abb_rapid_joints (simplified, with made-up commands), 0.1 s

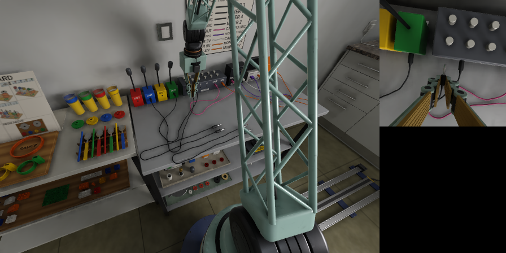R joints 9 33 106 1 38 -9, 772 -120 63, 5 0 -100, -2 -100 0, 12. Torso joints 29. Base. Head -22 47. Camera 54 180 607, 63 -25 -74, -37 -93 0
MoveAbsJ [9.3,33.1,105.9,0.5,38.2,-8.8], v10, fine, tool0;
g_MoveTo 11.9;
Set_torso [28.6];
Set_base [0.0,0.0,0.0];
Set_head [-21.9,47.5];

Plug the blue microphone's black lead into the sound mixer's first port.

MoveAbsJ [9.4,33.3,106.2,0.7,37.1,-8.8], v60, fine, tool0;
g_MoveTo 6.4;
Set_base [0.0,-0.1,0.0];
